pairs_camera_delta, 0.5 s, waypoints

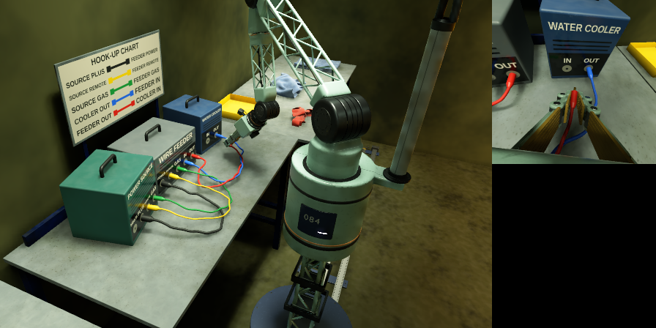R -83 -113 1900, -51 36 78, 67 -39 63, 16. Base. Camera 1006, 4 -85 -53

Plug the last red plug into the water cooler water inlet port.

position x=-62 y=-9 z=+28 rotation rx=-0.7 ry=-12.1 rz=-6.6 grip=-16 | base forward=+0 left=+0 turn_left=+0.0
